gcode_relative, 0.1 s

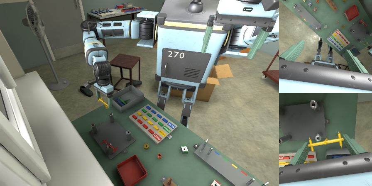R 382 -396 923, 14 -5 -99, -40 -92 -1, 91. L 474 98 1338, -1 0 -100, 0 -100 0, 110. Base. Camera 921 -23 1509, -74 -22 -64, -29 96 1

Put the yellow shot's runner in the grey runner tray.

T1 G91 G1 X-24.3 Y5.7 Z-2.5 A1.7 B3.6 C-0.6 S75.0
